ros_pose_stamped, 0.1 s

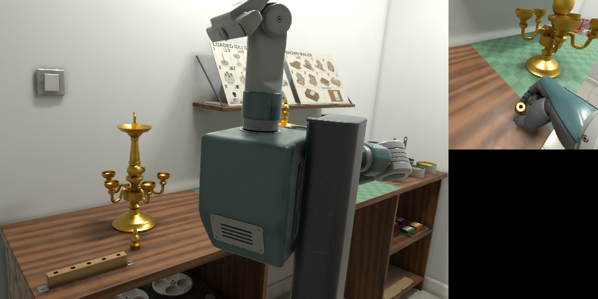R 265 -516 18, 50 9 -86, 16 -99 0, 17, tips 15 20 125, 15 60 126, 6 44 74, -10 40 66, -22 39 60. Base. Camera -235 632 534, 48 -85 -21, -86 -50 5
pose: {position: {x: 0.2654, y: -0.5164, z: 0.0175}, orientation: {x: -0.962, y: -0.077, z: -0.262, w: 0.023}}
gripper: {position: 0.0171}
thumb: {thumb_x: 0.0147, thumb_y: 0.0200, thumb_z: 0.1245}
index: {index_x: 0.0153, index_y: 0.0605, index_z: 0.1265}
middle: {middle_x: 0.0065, middle_y: 0.0438, middle_z: 0.0744}
ring: {ring_x: -0.0097, ring_y: 0.0402, ring_z: 0.0665}
little: {little_x: -0.0217, little_y: 0.0391, little_z: 0.0597}
base: {forward: 0.0000, left: 0.0000, turn_left: 0.000}

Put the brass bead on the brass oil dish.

pose: {position: {x: 0.2654, y: -0.5162, z: 0.0174}, orientation: {x: -0.962, y: -0.077, z: -0.261, w: 0.024}}
gripper: {position: 0.0002}
thumb: {thumb_x: 0.0162, thumb_y: 0.0382, thumb_z: 0.1205}
index: {index_x: 0.0178, index_y: 0.0476, index_z: 0.1204}
middle: {middle_x: 0.0065, middle_y: 0.0438, middle_z: 0.0715}
ring: {ring_x: -0.0097, ring_y: 0.0402, ring_z: 0.0635}
little: {little_x: -0.0207, little_y: 0.0391, little_z: 0.0568}
